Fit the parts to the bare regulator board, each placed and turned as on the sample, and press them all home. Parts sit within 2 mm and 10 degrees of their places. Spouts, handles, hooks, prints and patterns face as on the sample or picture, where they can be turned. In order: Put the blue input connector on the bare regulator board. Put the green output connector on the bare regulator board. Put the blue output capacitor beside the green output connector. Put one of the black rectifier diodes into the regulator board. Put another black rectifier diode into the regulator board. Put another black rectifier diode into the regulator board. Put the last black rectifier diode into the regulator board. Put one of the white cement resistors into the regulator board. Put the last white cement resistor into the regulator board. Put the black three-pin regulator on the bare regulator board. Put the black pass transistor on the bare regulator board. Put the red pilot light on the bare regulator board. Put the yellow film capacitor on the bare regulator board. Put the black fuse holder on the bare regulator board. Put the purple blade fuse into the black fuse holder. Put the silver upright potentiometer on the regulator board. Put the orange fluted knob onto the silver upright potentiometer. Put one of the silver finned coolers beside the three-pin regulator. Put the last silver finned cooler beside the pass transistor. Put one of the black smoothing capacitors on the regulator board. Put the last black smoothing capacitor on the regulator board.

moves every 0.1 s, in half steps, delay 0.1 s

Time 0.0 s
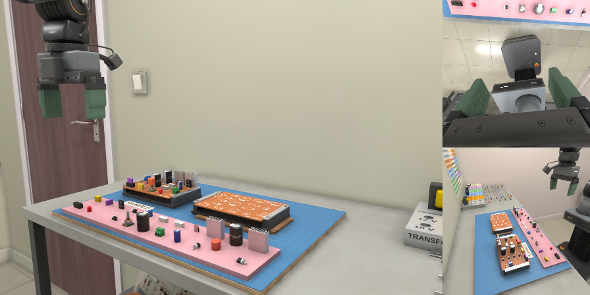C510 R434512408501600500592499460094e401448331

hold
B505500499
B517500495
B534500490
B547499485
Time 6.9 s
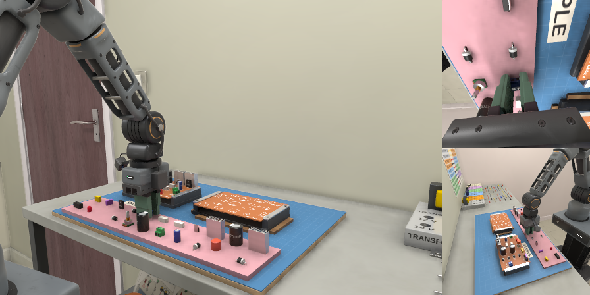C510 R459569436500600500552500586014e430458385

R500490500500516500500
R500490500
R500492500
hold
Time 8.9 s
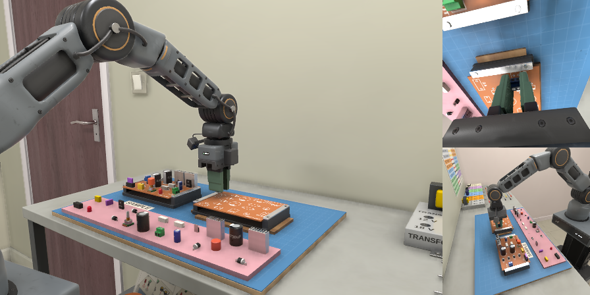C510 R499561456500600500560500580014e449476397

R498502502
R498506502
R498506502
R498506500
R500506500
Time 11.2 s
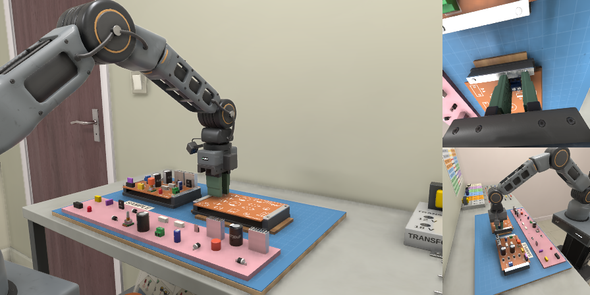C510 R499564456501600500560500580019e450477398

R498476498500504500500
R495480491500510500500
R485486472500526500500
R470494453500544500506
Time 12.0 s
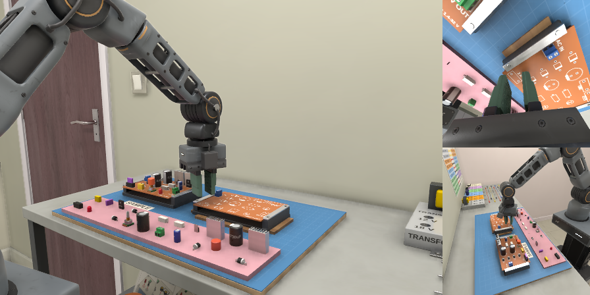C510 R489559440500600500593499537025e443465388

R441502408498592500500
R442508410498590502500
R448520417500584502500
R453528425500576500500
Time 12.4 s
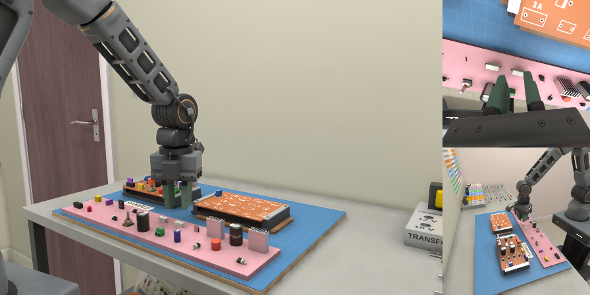C510 R476561421501600500596500473025e434455376

R465528444498556500500
R477520464498536500500
R490510483500518502500
hold
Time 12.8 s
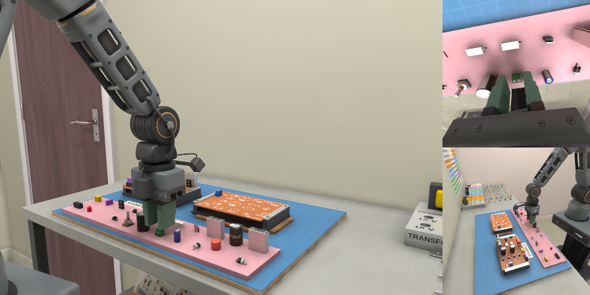C510 R470566411501600500580499440025e430453370

R500500500500500500500
hold
hold
R500504500
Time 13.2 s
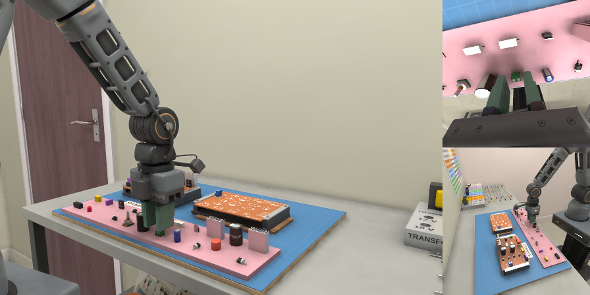C510 R469566411501600500580500440025e430452370

R500510500500498500496
R500514500
R500514502
R500512500
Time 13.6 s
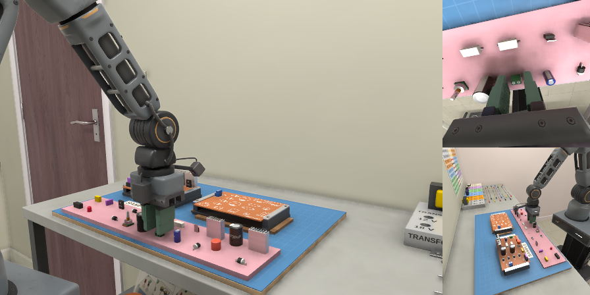C510 R469568411501600500580500440025e431453371

R500510500
hold
hold
hold
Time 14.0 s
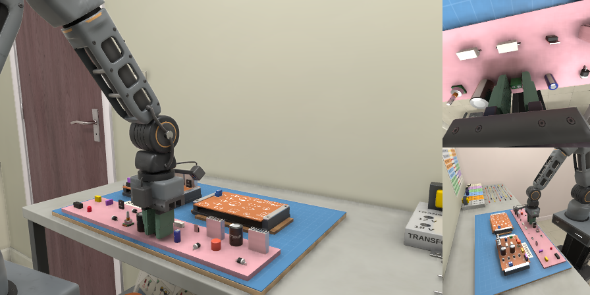C510 R469570411501600500580500440021e432454372

R500500500500500500479
hold
R500500500
hold
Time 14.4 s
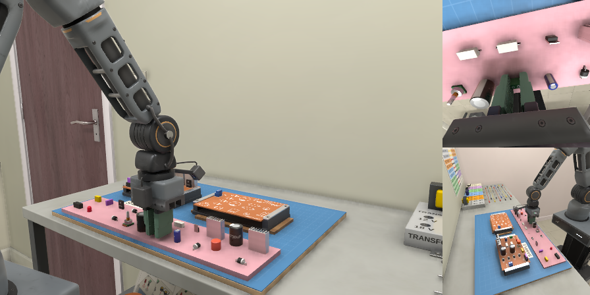C510 R469569411501600500580500440014e432454372

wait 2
R500490500
R500478500
R502462500500498500500
R506454501500494500500
R524460506500480500500
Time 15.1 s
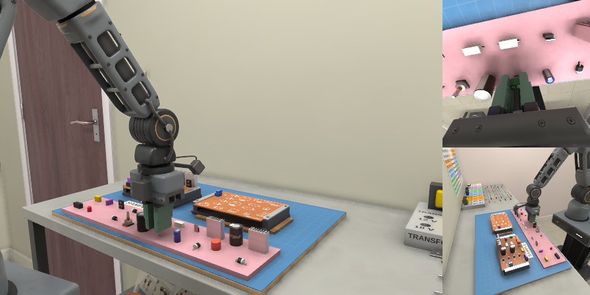C510 R470565411501600500580500441014e430452370

R545474512500464500500
R575490519498440500500
R596496523498420500500
R608500524500410500500
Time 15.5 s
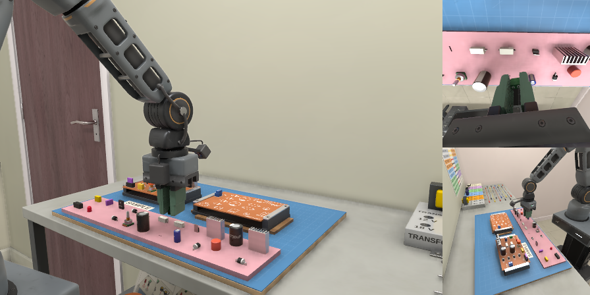C510 R479559413501600500593499463014e432453370

R614500527500406500500
R614502527500406498500
R612502527500406498500
R604504526502410500500
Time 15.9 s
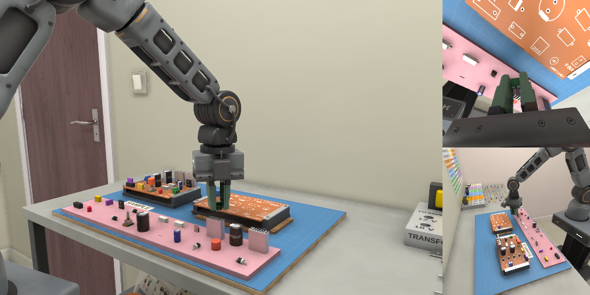C510 R502559418500600499596500528014e446461377

R594508523502420500500
R571514517500442498500
R545516510500462498500
R520510506500482498500
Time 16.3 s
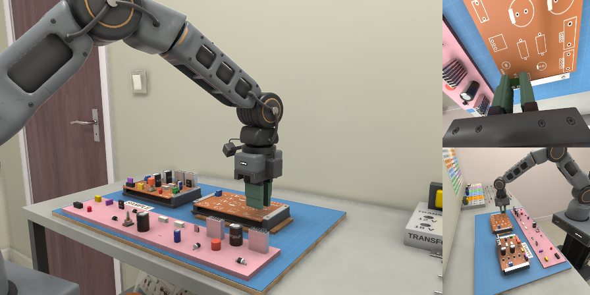C510 R521561422500600499567501575014e458471382

hold
hold
hold
R500500502
R500502502
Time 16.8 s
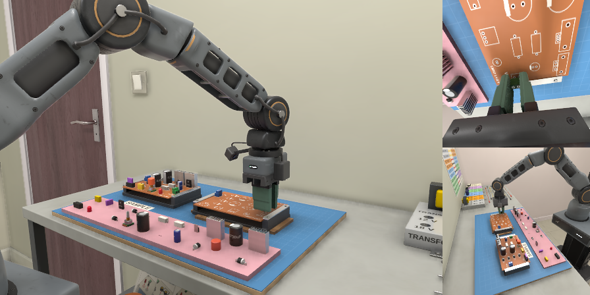C510 R524562423501600499560500580014e460473382

R500506502
R500508500
R498512500
R498518500
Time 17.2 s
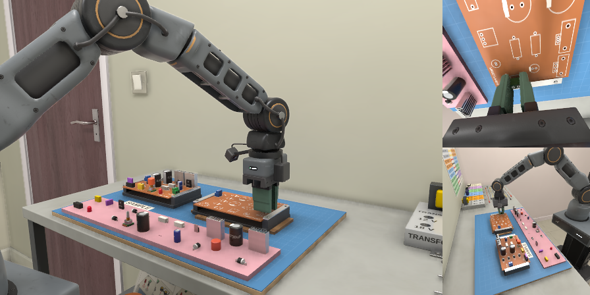C510 R524563423501600500560500580014e460474383

R498522500
R498526500
hold
hold
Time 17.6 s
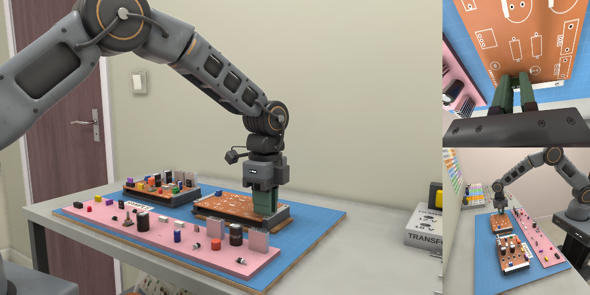C510 R524564423501600500560499580014e460474383

R498512500
R500502500500498502510
R500500500500498502505
R500500500500500500500
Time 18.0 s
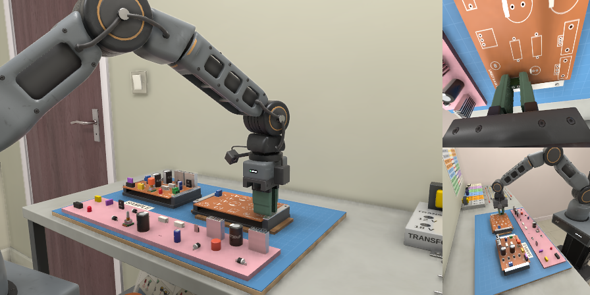C510 R524564423500600500560500580014e460474383

hold
hold
hold
R500490500
R498480500
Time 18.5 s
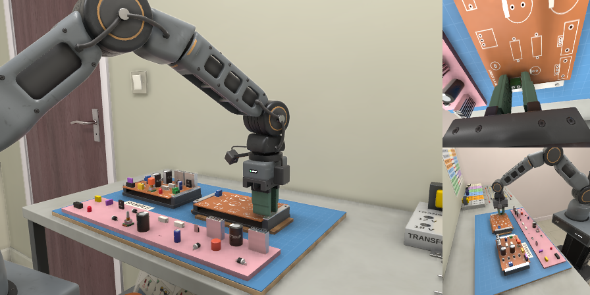C510 R523564423500600500560500580019e460474383

R496470498
R486468495
R464478482
R435492470500500500505
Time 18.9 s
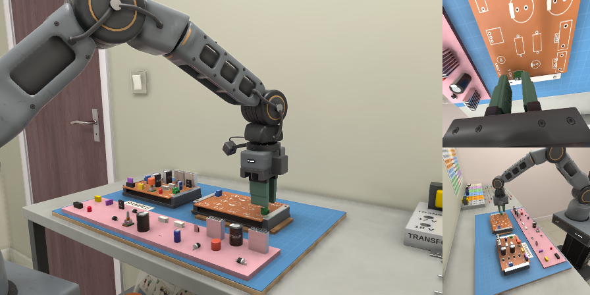C510 R522558422501600500560500580019e458471381

R404498457
R382500448
R375502442
R377506442
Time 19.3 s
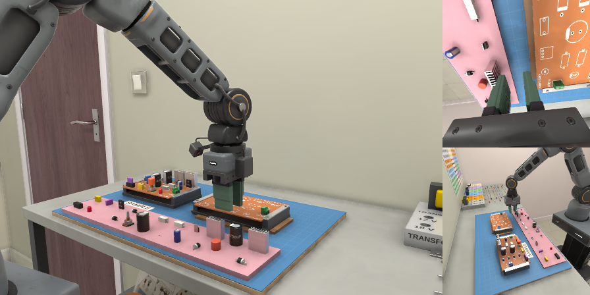C510 R501558413501600500560499580024e446460375

R392518451
R417528462
R450528477
R479520490
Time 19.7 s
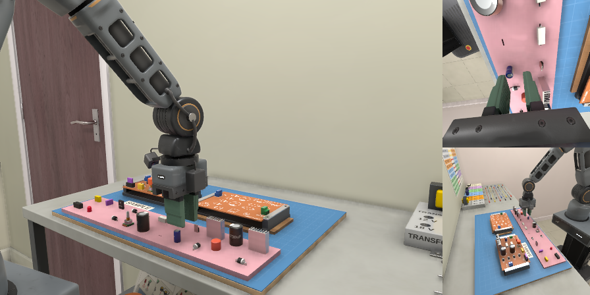C510 R480562404501600500560499580024e433453367

R494510497
R498504500
R500500500
hold
R500502500500498500500
R500508500500490500500
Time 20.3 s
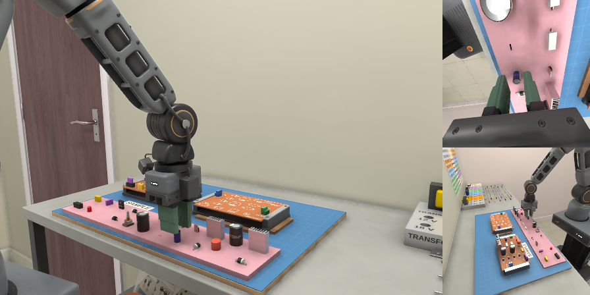C510 R479564403501600500560500580024e433453367

R502516500500480500494
R502520500500476500500
R502518498500476500500
R500514498500484500500
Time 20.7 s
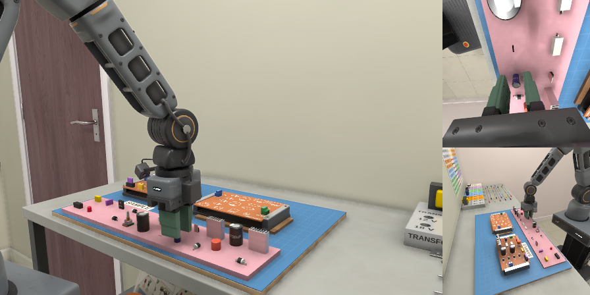C510 R479567404501600500550500586024e434453369

R500508500
hold
hold
R500500500500500500482
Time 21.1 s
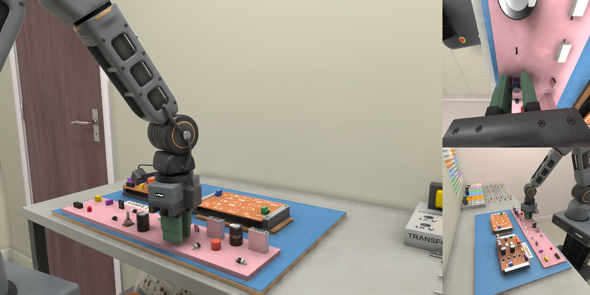C510 R479569403501600500544500590018e435454370

hold
hold
hold
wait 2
R500496500500522500500
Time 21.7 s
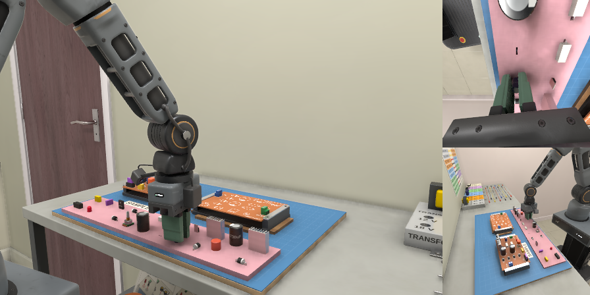C510 R479569403501600500544500590011e435454370

R500494500500538500500
R500490500500530500500
R500490502
R500492500500502500500
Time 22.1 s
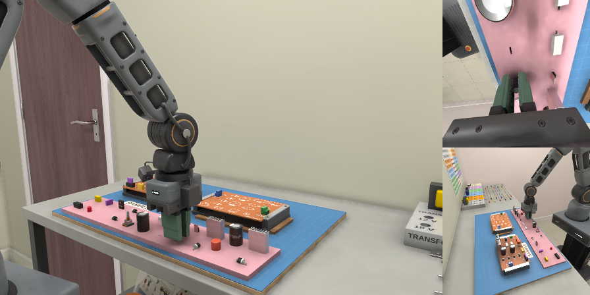C510 R479568403501600500559500581011e435454369

hold
R500500500
hold
R500498502500502500500
R506490503500510500500
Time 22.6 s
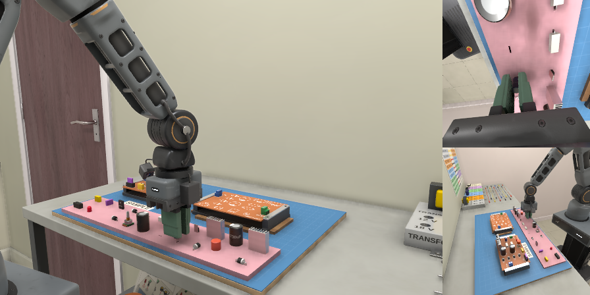C510 R479567404501600500560500580011e434453369

R511478507500522500500
R523462512500542500500
R530452519500560500500
R538458524500574500500
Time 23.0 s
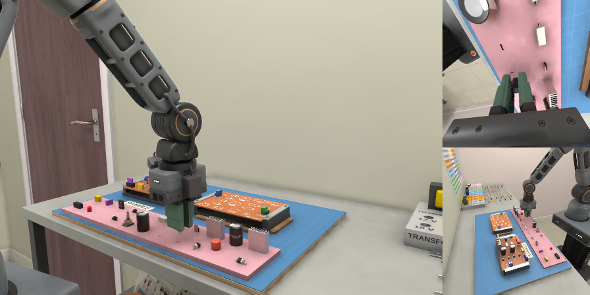C510 R481562405501600500572500569011e433453368

R542472526500580500500
R544488526500584500500
R544498526500584500500
R544500526500586500500
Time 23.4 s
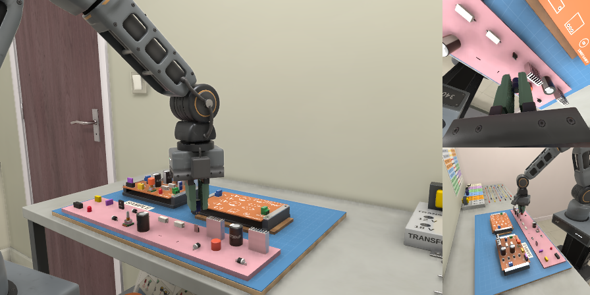C510 R490556410501600500598499520011e436454369

R542500526500584500500
R542500526500586500500
R544500526500584500500
R544500526500584500500
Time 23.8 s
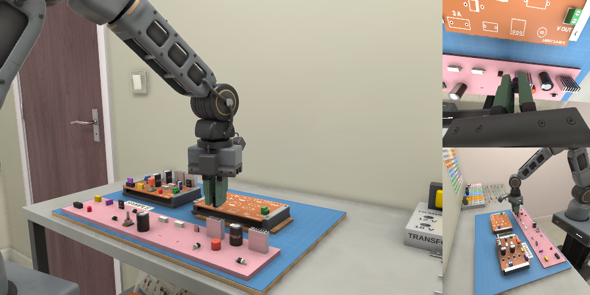C510 R499556415500600499591499460011e442458374

R544500526500586498500
R542502526500584498500
R542500526500584500500
R544500526500586500500
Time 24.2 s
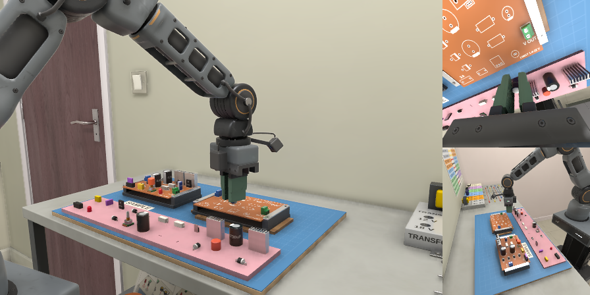C510 R508556421501600499552499415011e448463378

R544500526500584498500
R542502526500584498500
R542504526502584500500
R542514526502580500500
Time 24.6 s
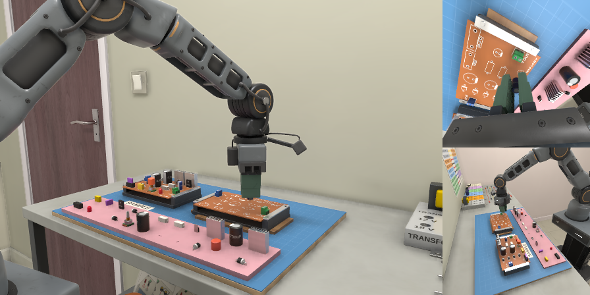C510 R517556426501600499493499400011e455469382

R536524524500572500500
R527526517500554498500
R515520509500532498500
R508510505500516500500
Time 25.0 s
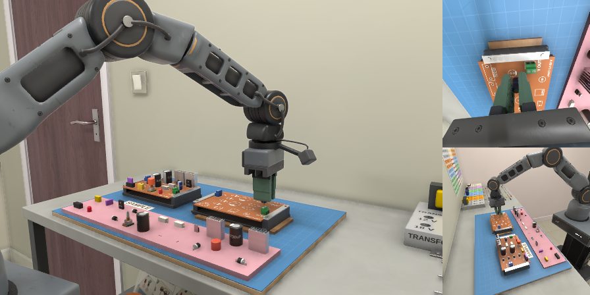C510 R524560431500600499446500416011e460477386

hold
hold
hold
hold
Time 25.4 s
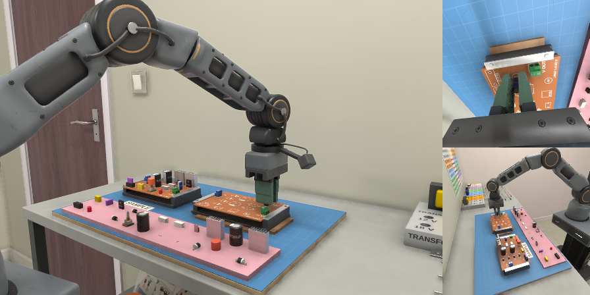C510 R525561431500600499440500420011e461478387

R500502500
R498506500
R498508500
R500512500
R500518500
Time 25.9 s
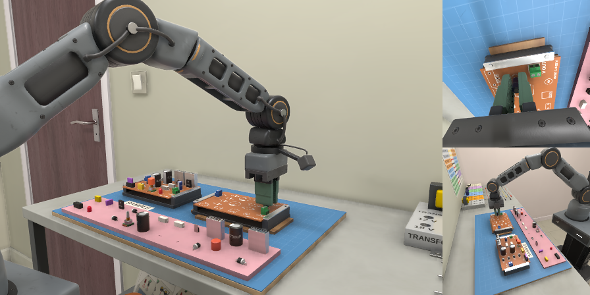C510 R525562431500600499440500420011e462478387

R498522498500500500500
R498524498
R498520498500500500500
hold
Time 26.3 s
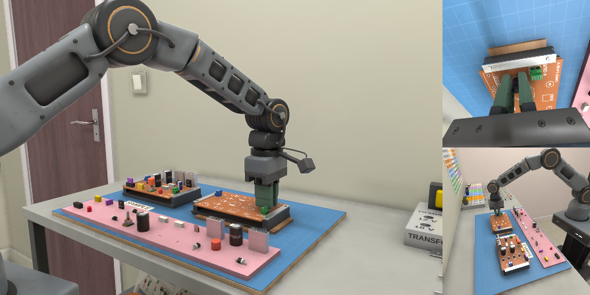C510 R525563431501600500440501420011e462479387

hold
R498512500
R500502500498500502510
R500500500498500502505
R500500500500500500500
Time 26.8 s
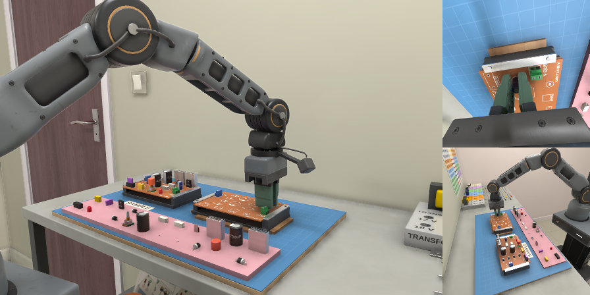C510 R525563431501600500440500420011e462479387

hold
hold
hold
hold
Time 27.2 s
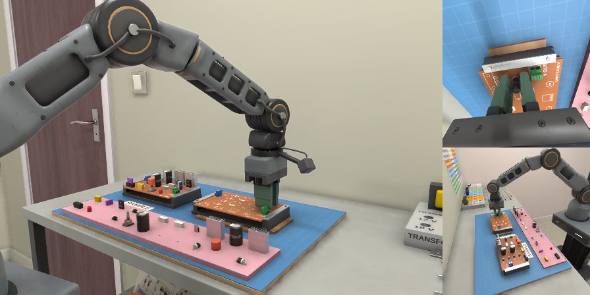C510 R525563431501600500440500420016e462479387

hold
R500490500
R498480500
R498468498
R497466492
